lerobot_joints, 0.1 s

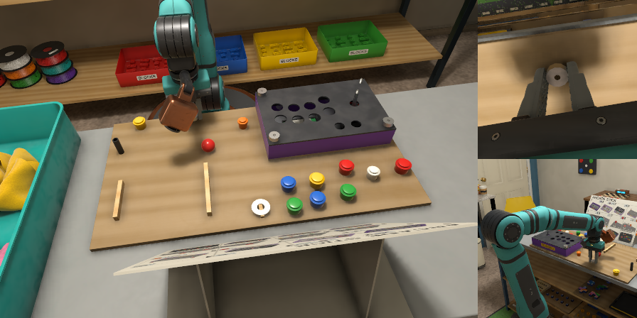R joints 24 -18 127 0 71 -9, 416 -153 42, 0 0 -100, 24 97 0, 24. Camera 1074 -308 610, -61 25 -75, 45 89 -6
{"j1.pos": 23.6, "j2.pos": -17.9, "j3.pos": 127.1, "j4.pos": -0.1, "j5.pos": 71.2, "j6.pos": -9.4, "grip.pos": 22}

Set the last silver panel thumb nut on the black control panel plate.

{"j1.pos": 19.0, "j2.pos": -18.9, "j3.pos": 123.6, "j4.pos": 0.3, "j5.pos": 75.8, "j6.pos": -28.4, "grip.pos": 10}
